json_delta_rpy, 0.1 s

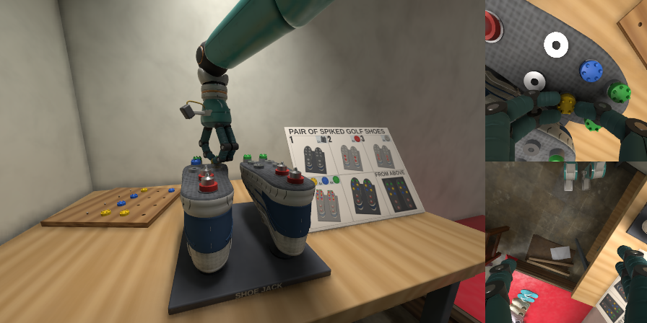R 412 -152 346, 0 0 -100, 1 100 0, 126, tips 0 -75 146, 12 74 147, -12 74 147. L 401 396 177, -1 0 -100, 0 100 0, 14, tips 0 18 129, 12 -14 130, -12 -13 130. Base. Head 46 11. Camera 171 66 257, 68 70 -19, 72 -70 0

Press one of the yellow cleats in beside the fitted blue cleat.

{"left": {"position": {"x": 0.0, "y": -1.3, "z": 0.4}, "grip": 0.00}}
